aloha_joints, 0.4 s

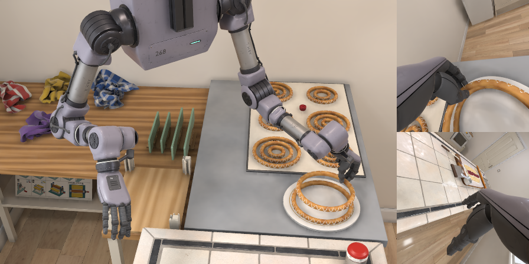R joints -20 22 135 -1 -79 9, 360 -379 252, 0 -29 -96, 100 0 0, 96, tips 15 -12 123, 26 105 124, 5 106 125, -16 106 122, -40 102 103. L joints 10 9 76 -19 -85 90, 448 420 76, 0 -16 -99, -1 -99 16, 9, tips 15 -36 124, 22 -59 124, 5 -60 125, -12 -43 56, -28 -40 51. Torso joints 717. Base. Camera 1324 -677 1253, -70 41 -59, 53 85 -3
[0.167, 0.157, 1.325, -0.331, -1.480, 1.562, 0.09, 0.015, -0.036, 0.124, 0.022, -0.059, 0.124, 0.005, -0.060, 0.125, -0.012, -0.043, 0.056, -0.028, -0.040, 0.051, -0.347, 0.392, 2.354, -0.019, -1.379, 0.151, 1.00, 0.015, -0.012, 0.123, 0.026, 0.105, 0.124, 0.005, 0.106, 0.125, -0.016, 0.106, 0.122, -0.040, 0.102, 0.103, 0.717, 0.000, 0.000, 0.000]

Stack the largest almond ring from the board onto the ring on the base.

[0.175, 0.158, 1.251, -0.313, -1.423, 1.576, 0.00, 0.017, -0.052, 0.118, 0.021, -0.052, 0.122, 0.005, -0.055, 0.123, -0.012, -0.043, 0.056, -0.027, -0.039, 0.051, -0.347, 0.392, 2.353, -0.019, -1.379, 0.151, 1.00, 0.015, -0.012, 0.123, 0.026, 0.105, 0.124, 0.005, 0.106, 0.125, -0.016, 0.106, 0.122, -0.040, 0.102, 0.103, 0.717, 0.000, 0.000, 0.000]
